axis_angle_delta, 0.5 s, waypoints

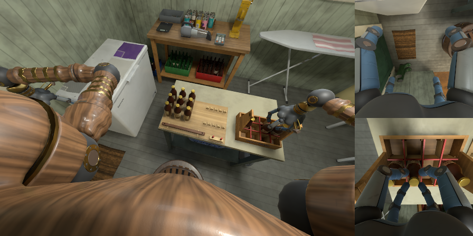R 538 -553 167, 0 1 -100, 76 65 1, 42, tips 0 -31 179, 31 0 179, 0 31 179, -31 0 179. L 334 810 237, -1 0 -100, 61 -80 0, 195, tips 0 110 179, 110 0 179, 0 -110 179, -110 0 179. Base. Camera 99 11 880, 45 9 -89, 19 -98 0

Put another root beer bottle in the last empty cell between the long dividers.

right position: 0.1 4.9 8.5; gripper: 4.2; thumb: 0.0 0.0 0.0; index: 0.0 0.0 0.0; middle: 0.0 0.1 -0.1; ring: 0.0 0.0 0.0
left position: 0.0 0.0 0.0
base: 0.0 0.0 0.0
